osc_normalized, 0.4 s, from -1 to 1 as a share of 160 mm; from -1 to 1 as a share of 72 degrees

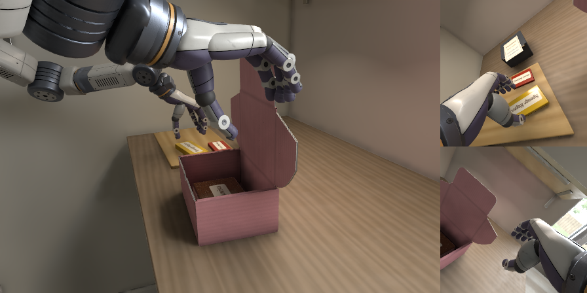R 662 -277 1089, 45 15 -88, 83 28 47, 60, tips 15 9 124, 21 84 126, 4 84 125, -12 85 122, -27 87 109. L 660 301 894, 0 0 -100, -96 -28 0, 67, tips 15 -6 124, 21 -87 125, 4 -88 125, -13 -88 121, -27 -88 109. Base. Camera 538 -648 1181, 21 92 -33, 97 -23 -4

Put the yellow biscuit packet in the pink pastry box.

[0.000, 0.000, 0.000, 0.000, 0.000, 0.000, -0.24, 0.000, 0.000, 0.000, 0.000, 0.000, 0.000, 0.000, 0.000, 0.000, 0.000, 0.000, 0.000, 0.000, 0.000, 0.000, 0.000, 0.001, -0.147, 0.000, 0.000, 0.004, -0.39, 0.000, 0.000, 0.000, 0.000, 0.000, 0.000, 0.000, 0.000, 0.000, 0.000, 0.000, 0.000, 0.000, 0.000, 0.000, 0.000, 0.000, 0.000]
